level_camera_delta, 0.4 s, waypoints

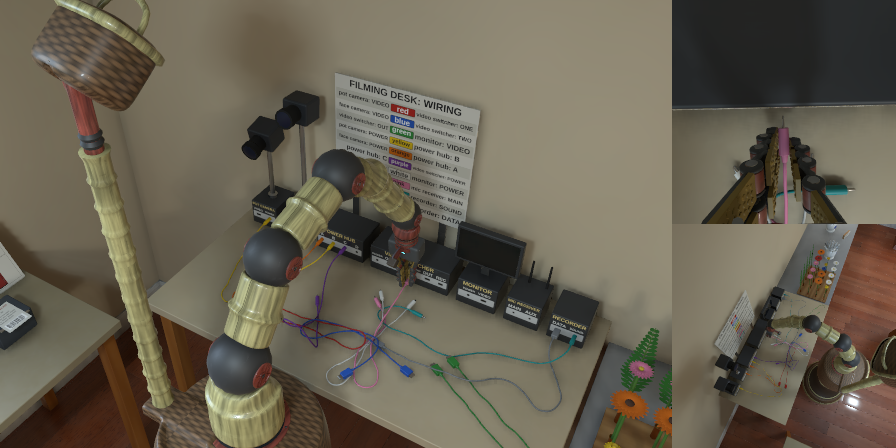R 192 1353 1423, 8 98 15, 87 0 -50, 11. Base. Camera 2271, -1 63 78, 100 1 0

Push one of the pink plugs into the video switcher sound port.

R502501502501502499495 B500500500
